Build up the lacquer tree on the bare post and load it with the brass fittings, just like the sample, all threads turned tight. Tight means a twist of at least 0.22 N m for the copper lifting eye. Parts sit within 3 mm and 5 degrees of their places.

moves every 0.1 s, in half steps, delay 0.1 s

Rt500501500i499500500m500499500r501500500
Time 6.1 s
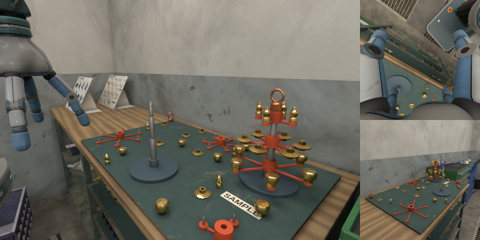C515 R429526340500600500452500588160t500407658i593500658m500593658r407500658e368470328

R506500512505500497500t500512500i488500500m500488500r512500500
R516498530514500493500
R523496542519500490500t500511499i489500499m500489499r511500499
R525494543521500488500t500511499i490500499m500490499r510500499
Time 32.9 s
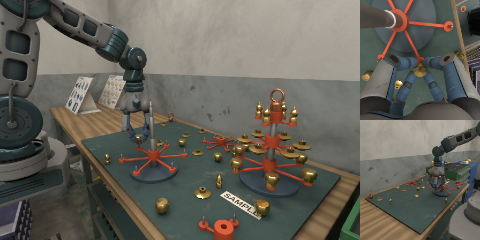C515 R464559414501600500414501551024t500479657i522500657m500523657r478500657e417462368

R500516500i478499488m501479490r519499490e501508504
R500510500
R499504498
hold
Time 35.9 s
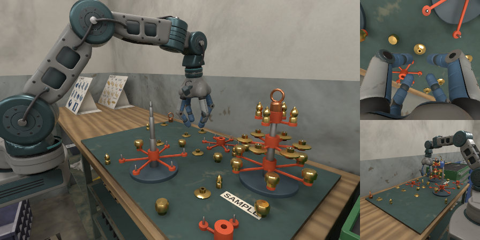C515 R518548422507599511459492591045t500468657i532500657m500532657r467500657e451475381

R605534518510532492500
R605538518510532492500
R601538517510530492500
R601540515510528492500
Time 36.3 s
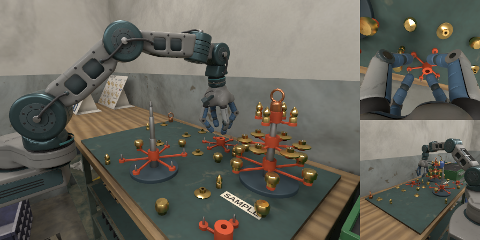C515 R541555426513598516481487597045t500468657i532500657m500532657r467500657e466486387

R595540514510528492500
R583534513510524492500
R561524510508518494500
R537516507
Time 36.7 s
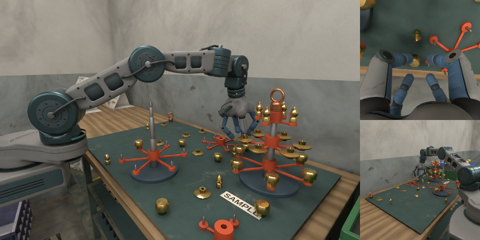C515 R561563429521596519500480598045t500468657i532500657m500532657r467500657e479499394

R518508504503506497500
R508502502
hold
hold
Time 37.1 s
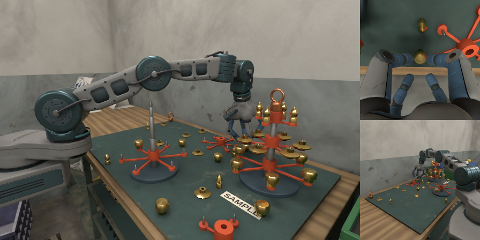C515 R566565429524595520505478597045t500468657i532500657m500532657r467500657e482504396

hold
hold
R500506500
R500516500500498502500
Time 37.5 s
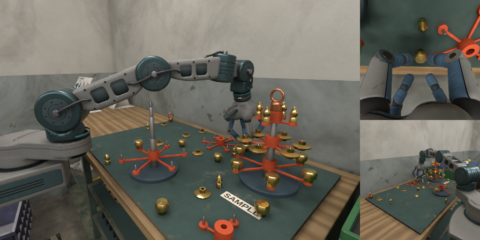C515 R566565429524595520505478597045t500468657i532500657m500532657r467500657e482504396

R500526500
R500530502t500505500i496500500m500496500r504500500
R500528502e499512496
R500524500t500505500i496500500m500496500r504500500
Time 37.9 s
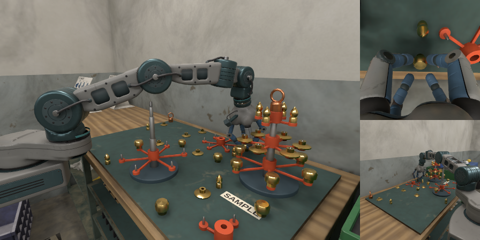C515 R566571430523595520504478598041t500470657i530500657m500530657r469500657e483506396

R500518500t500505500i496500500m500496500r504500500
R498512500t500505500i496500500m500496500r504500500
Rt500505500i496500500m500496500r504500500
Rt500499500i496500500m500496500r504500500
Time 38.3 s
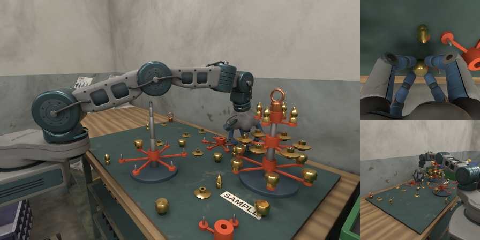C515 R566574429523595520504478597031t500476658i526500657m500526657r474500657e483507395

Rt500499500i501500500m500501500r504500500
Rt500501500i499500500m500499500r499500500
Rt500507498i492500497m500491497r507500497
Rt500511495i485500493m500484493r514500493
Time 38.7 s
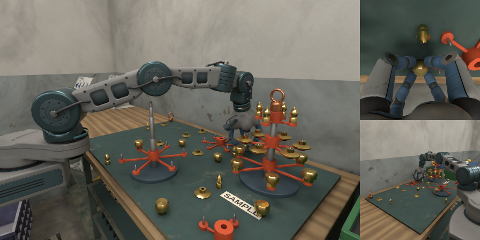C515 R566574429523595520504478597029t500477658i524500657m500525658r476500657e483507395

Rt500509496i487500494m500486494r513500494
Rt500510496i487500494m500485493r514500494
R500496500i486500494r514500494
R500484500t500510496m500485493
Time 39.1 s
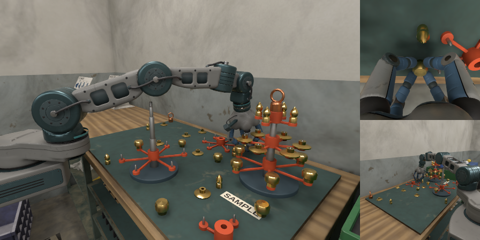C515 R566574429523595520504478598026t500478657i523500657m500524657r477500657e483507395

R495468497t500510495i486500493
R477452484500498500500i485500493m500484493r515500493
R458442468t500511495i484500493m500483492r516500493
R437442451t500513494i482500491m500481490r518500491
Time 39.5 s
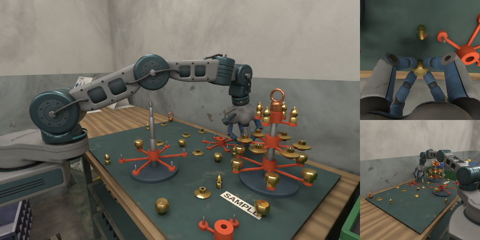C515 R563567428523595520504478598026t500478657i523500657m500523657r477500657e481503394

R425448442i481500491m500480490r519500491
R416456436501500502500e427432432
R415464433
R415472431499498504500
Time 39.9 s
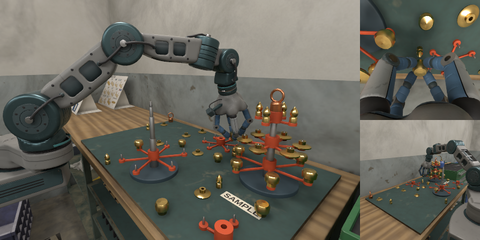C515 R547557415523595521504478597026t500478657i522500657m500523657r477500656e467486381

R415478431
R415484431
R414490429499500504500
R414494429
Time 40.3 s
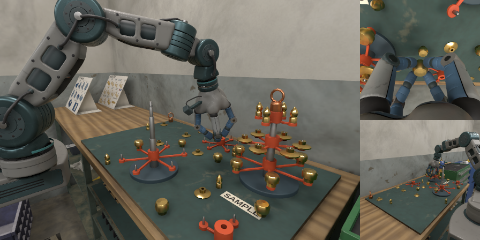C515 R529553400522595520504478598026t500478657i522500657m500523657r477500656e449475368

R413498431497500503500
R411502430497500503500
R412506435497500503500e425482460
R419510440497500505500
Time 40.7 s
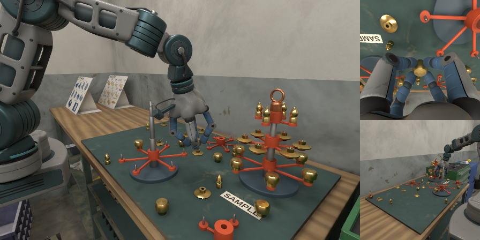C515 R510553385521596519504480598026t500478657i522500657m500523657r477500656e432467359

R430510447
R449510464497500503500
R465506475497500503500
R482502488
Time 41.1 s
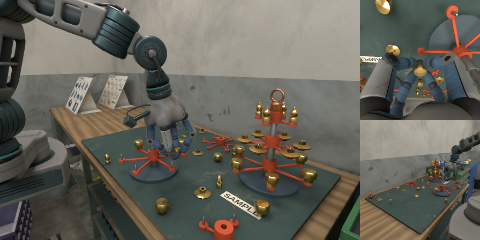C515 R496555375519597517505482598026t500478657i522500657m500523657r477500656e419464353

hold
hold
hold
R500504502
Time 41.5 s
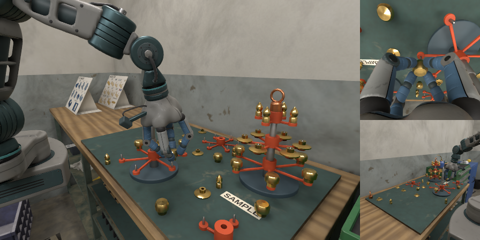C515 R495555374518597516505482598026t500478657i522500657m500523657r477500656e418464352

R499512504
R499518504
R500520502
R500522500
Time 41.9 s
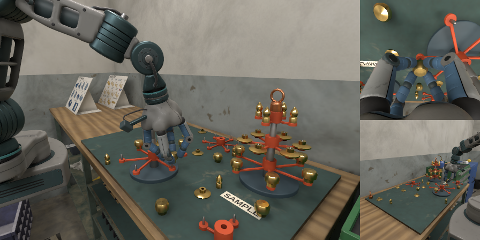C515 R495558374518597516505482598026t500478657i522500657m500523657r477500656e418464353

R500524500
R500516500
R500506500
Ri481500490m499480490
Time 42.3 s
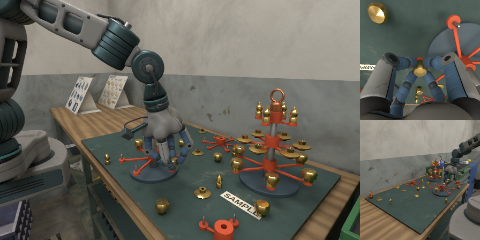C515 R495562374518597516505482598026t500478657i522500657m500523657r477500656e420465353

Rm499480490
Rm499480490
Rm499480490
R500502500t500510495i486500493m499485493r514500493
Rt500503499i495500498m500495498r505500498
Rt500499500i501500500m500501500r499500500
Rt500497500i503500500m500503500r497500500
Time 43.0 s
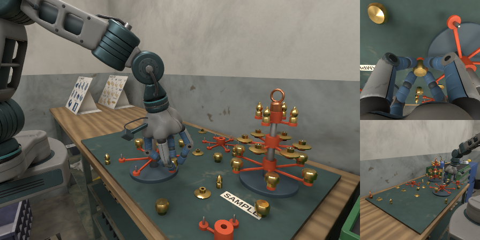C515 R495562374518597516505482598029t500477657i524500657m500525657r476500657e421465353

Rt500495500i505500500m500505500r495500500
hold
Rt500497500m500502500r498500500
Rt500498500m500501500r499500500
R500496500t500494500i505500500m500505500r495500500
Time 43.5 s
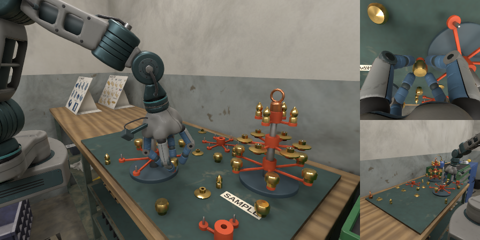C515 R495563374518597516505482598038t500472657i528500657m500529657r472500657e421465353

R500488500
R500476498
R507464489498498501500i502500500
R516456477498494501500t500501500i499500500m500499500
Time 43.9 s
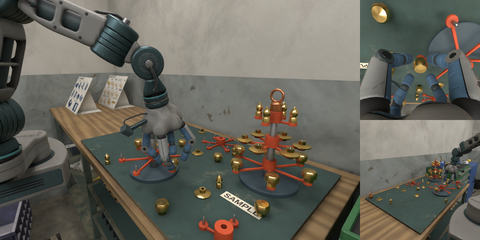C515 R495559374518597516505483598047t500467657i532500657m500533657r467500657e420465353

R533464454500492502500t500504499i494500499m500494499r505500499
R549476431501492502500t500499500i501500500m500501500r499500500
R562488418503494503500t500499501i501500501m500501501r500500501
R569494415502494500500t500499501m500502501
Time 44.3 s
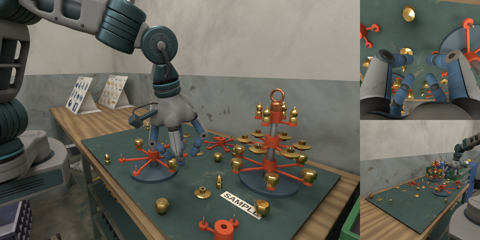C515 R503552363516597517500483599044t500468657i531500657m500531657r468500657e423466350

R574498421500494500500e572544463
R578502428500494502500
R587510442498494501500
R596520458496494499500
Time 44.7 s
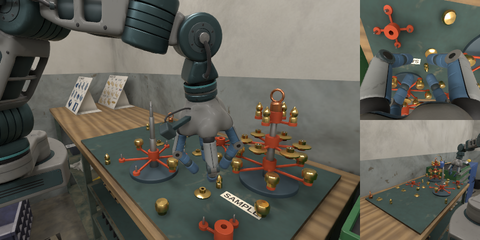C515 R522552345513597518495482598046t500468658i532500658m500533658r468500658e445478342

R599534480496494499500
R595542495494494501500
R583546507494492501500
R565542511494492499500
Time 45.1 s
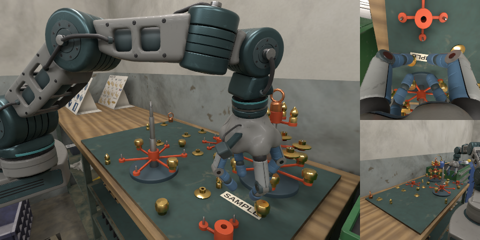C515 R539560342511598516490485598046t500468658i532500658m500533658r468500658e461489342

R542532506496494499500
R524522503496496499500
R512510503
hold
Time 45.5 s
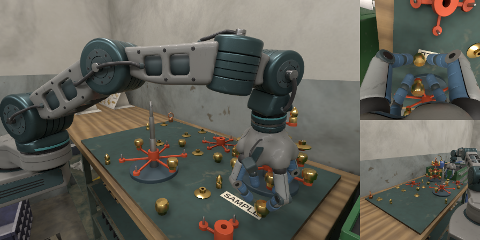C515 R547566343510599514486488598046t500468658i532500658m500533658r468500658e472499346

R502498500500500500500
R501500502
hold
hold
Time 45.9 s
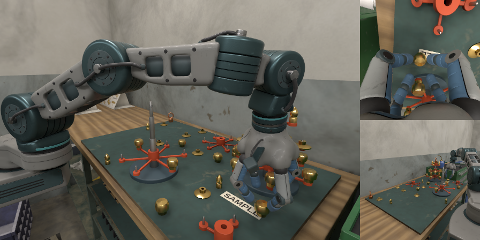C515 R547566343510599514486488598046t500468658i532500658m500533658r468500658e472500346

R500506500
R501512502
R500520502
R500526500500500498500t500506500i494500500m500494500r505500500
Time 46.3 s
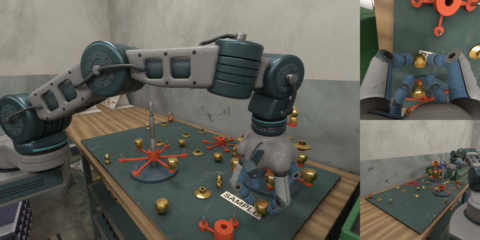C515 R547568343510599514486488598046t500468658i532500658m500533658r468500658e472500346

R500526500
R500522500t500506500i494500500m500494500r506500500
R500516502t500506500i494500500m500494500r506500500
R500508500t500506500i494500500m500494500r506500500
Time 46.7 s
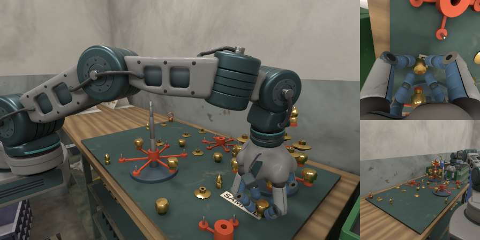C515 R547574343511598514485488598032t500475658i525500658m500526658r474500658e471502345

R500502500t500503500i494500500m500494500r506500500
Rt500502499i498500499m500498499r501500499
Rt500507497i491500496m500491496r508500496
Rt500512494i483500491m500483491r516500491
Rt500515492i478500488m500478488r522500489
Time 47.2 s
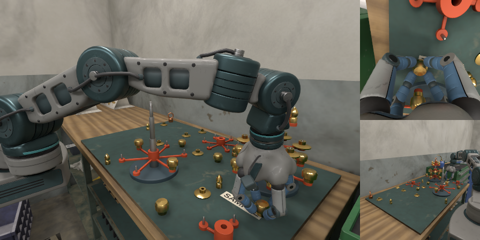C515 R547574343511598514485488598026t500478658i523500658m500523658r477500657e470503344

R500500500t500514493
Rr520500490
hold
R498496500
R494484501
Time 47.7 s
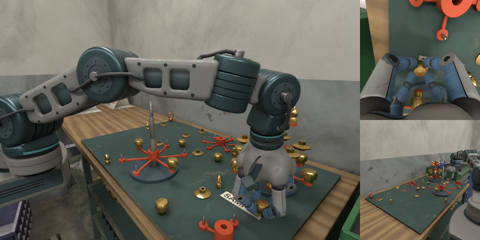C515 R547574343511598514485488598025t500479657i522500657m500522657r478500657e470502344

R483468502
R463456502
R438452502500500502500e440450486
R417450505e419444485
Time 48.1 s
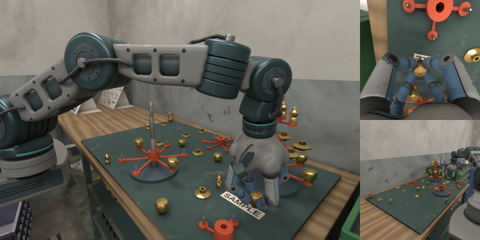C515 R541567343511598513485488598025t500479657i522500657m500522657r478500657e466497344

R405450513
R399456522500498502500
R398462532
R401472545
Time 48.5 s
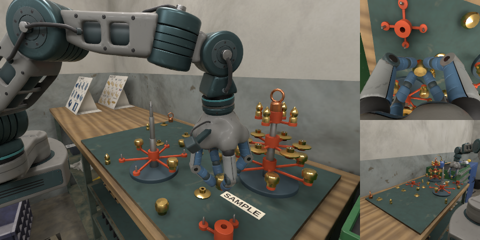C515 R521558347510599513485489598025t500479657i522500657m500522657r478500657e447484342

R403480554500500502500
R403490558
R403494558
R402498553e416470516
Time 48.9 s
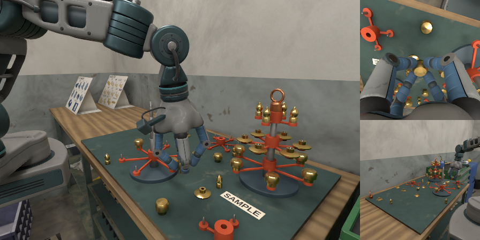C515 R498554359510599512485489598025t500479657i522500657m500522657r478500657e422471347

R401502547500500502500e414478515
R402506541e421478513
R410508535500500502500
R430506527499500504500
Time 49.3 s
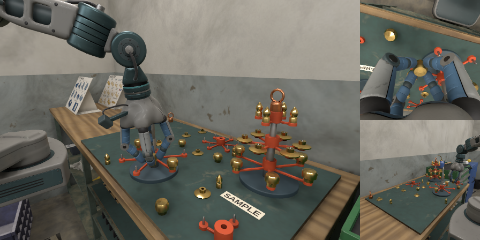C515 R477555368510599511485490598025t500479657i522500657m500522657r478500657e404466350

R451502517
R475502509500500502500
hold
hold
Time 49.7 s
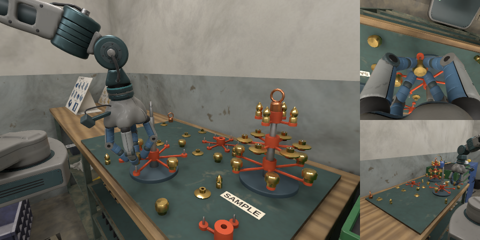C515 R470556371509599511486491599025t500479657i522500657m500522657r478500657e399464351

R502498500
hold
hold
R500506500
R500512500
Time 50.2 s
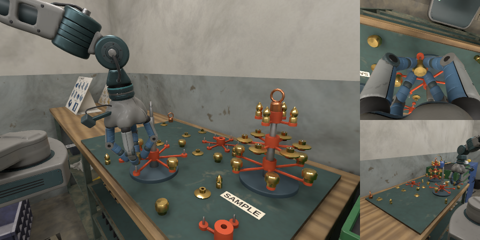C515 R471557371509599511486491599025t500479657i522500657m500522657r478500657e400464351

R500518500
R500520500
R500520502
R500516502
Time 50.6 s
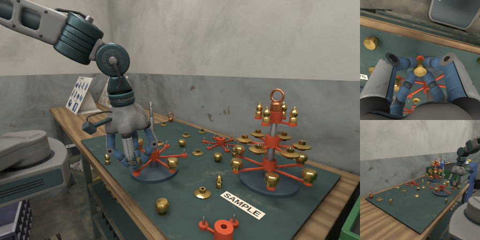C515 R471561371509599511486491599025t500479657i522500657m500522657r478500657e401465351

R500510500
R500504500
hold
hold
R500500500t500507497i489500495m500489495r510500496
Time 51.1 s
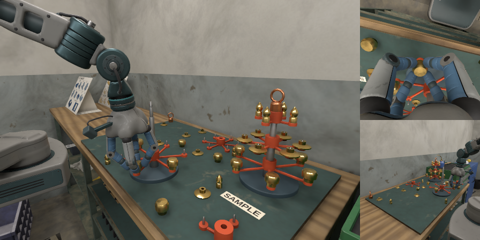C515 R471562371509599511486491599025t500479657i522500657m500522657r478500657e402465351

Rt500501500i500500501m500500501r499500500
Rt500498500i502500500m500502500r498500500
Rt500496500i504500500m500504500r496500500
Rt500496499i504500499m500504499r496500499
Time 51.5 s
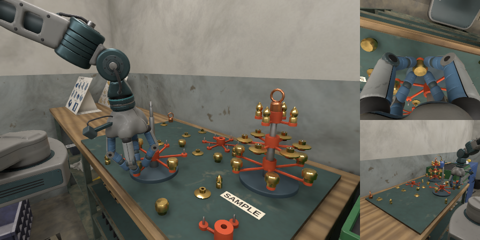C515 R471562371509599511486491599030t500476657i525500658m500525658r475500657e402465351

hold
Rt500498500i502500500r499500500
Rt500498501i502500500r499500501
R500494500t500494501i505500500m500505500r495500501
R500482500i505500500
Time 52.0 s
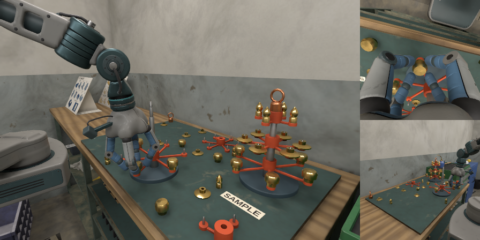C515 R471562371509599511486491599036t500473657i528500657m500528657r473500657e402465351

R504464499500500502500
R515446499500502502500r498500500
R538448496499504504500
R565464492497504503500
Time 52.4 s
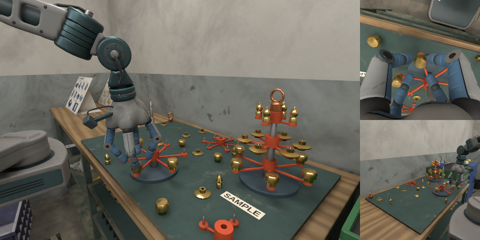C515 R472555371508599511486491599046t500467658i532500657m500533657r468500657e401464350

R592484494497504505500
R604500501497504505500
R607508516497506503500
R603510534498506501500
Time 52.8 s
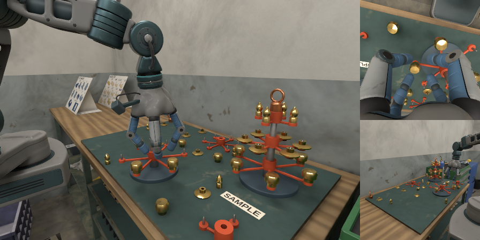C515 R489550370505600509490492599046t500467658i533500657m500533657r467500657e418468352

R592512556496506501500
R579514576496506501500
R572516586496504501500
R570518586496504501500
